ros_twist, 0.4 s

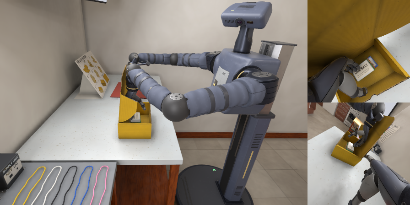R 578 -243 908, 3 13 -99, 21 97 14, 96, tips 18 -30 115, 24 143 97, 5 29 78, -8 25 78, -18 29 92. L 524 11 890, -54 -7 -84, -84 0 54, 58, tips 15 -8 125, 21 -82 125, 4 -82 125, -12 -85 121, -28 -87 109. Base. Camera 488 813 1326, -5 -90 -43, -100 4 4

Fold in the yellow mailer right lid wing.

right_twist: {linear: {x: -0.067, y: 0.048, z: 0.002}, angular: {x: 0.00, y: 0.01, z: -0.14}}
right_gripper: {position: 0.096}
right_thumb: {thumb_x: 0.000, thumb_y: 0.000, thumb_z: 0.000}
right_index: {index_x: 0.012, index_y: 0.000, index_z: -0.002}
right_middle: {middle_x: 0.000, middle_y: 0.004, middle_z: -0.008}
right_ring: {ring_x: 0.000, ring_y: 0.004, ring_z: -0.006}
right_little: {little_x: 0.001, little_y: -0.003, little_z: -0.010}
left_twist: {linear: {x: 0.000, y: 0.000, z: 0.000}, angular: {x: 0.00, y: 0.00, z: 0.00}}
left_gripper: {position: 0.071}
left_thumb: {thumb_x: 0.000, thumb_y: 0.000, thumb_z: 0.000}
left_index: {index_x: 0.000, index_y: -0.007, index_z: 0.000}
left_middle: {middle_x: 0.000, middle_y: -0.007, middle_z: 0.000}
left_ring: {ring_x: -0.002, ring_y: -0.002, ring_z: -0.001}
left_little: {little_x: 0.000, little_y: 0.000, little_z: 0.000}
cmd_vel: {linear: {x: 0.000, y: 0.000}, angular: {z: 0.000}}
